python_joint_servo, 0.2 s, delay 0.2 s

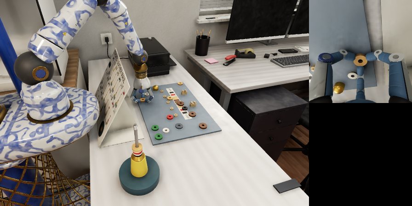R joints -30 47 -4 110 8 23 -117, 451 193 9, 1 1 -100, -72 69 0, 29, tips 0 -22 133, 19 11 133, -19 11 133. Torso joints 577. Base. Camera 284 -670 607, 21 79 -57, 96 -27 -1
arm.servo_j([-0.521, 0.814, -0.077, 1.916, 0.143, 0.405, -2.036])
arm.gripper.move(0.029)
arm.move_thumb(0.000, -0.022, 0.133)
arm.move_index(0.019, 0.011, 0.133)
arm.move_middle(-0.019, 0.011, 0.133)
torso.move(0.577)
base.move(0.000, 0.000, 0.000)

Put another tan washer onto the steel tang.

arm.servo_j([-0.524, 0.789, -0.080, 1.924, 0.139, 0.423, -2.032])
arm.gripper.move(0.013)
arm.move_thumb(0.000, -0.019, 0.130)
arm.move_index(0.014, 0.009, 0.130)
arm.move_middle(-0.014, 0.008, 0.130)
